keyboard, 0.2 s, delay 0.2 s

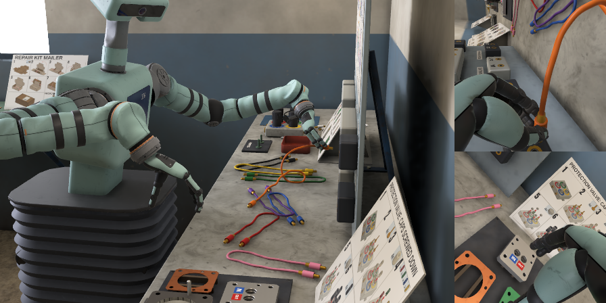R -114 454 1184, 0 100 0, 98 0 -19, 81, tips 13 -10 103, 18 89 104, 3 90 105. L 293 528 1884, 61 78 -15, 22 1 98, 7, tips 12 -29 105, 19 -50 106, 3 -48 105. Base. Camera 659, 0 28 96, 100 2 0

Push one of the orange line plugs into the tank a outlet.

L> d1 x7 thumb 1 4 2 index 0 -2 1
